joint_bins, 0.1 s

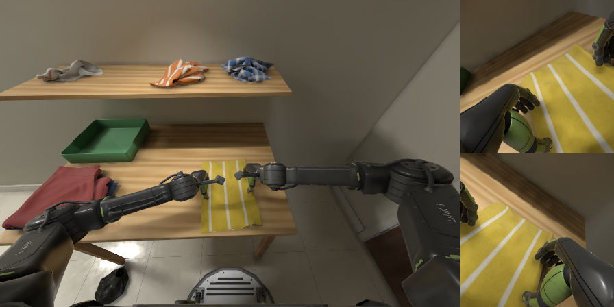R joints 74 38 -102 111 -148 58 -92, 472 -74 43, -2 16 -99, 99 12 0, 60, tips 15 9 124, 21 85 125, 4 84 125, -13 85 122, -27 87 110. L joints 46 39 -73 118 20 -80 84, 446 99 37, 2 -16 -99, -99 -12 0, 61, tips 15 -9 125, 21 -84 126, 4 -85 125, -13 -85 121, -28 -87 109. Torso joints 394. Base. Head 0 46. Camera 103 0 604, 70 0 -72, 0 -100 0

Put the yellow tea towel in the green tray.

127 128 128 127 127 127 128 161 128 128 128 128 128 128 128 128 128 128 128 128 128 128 128 127 128 127 127 127 129 129 162 128 128 128 128 128 128 128 128 128 128 128 128 128 128 128 128 128 128 128 128 128
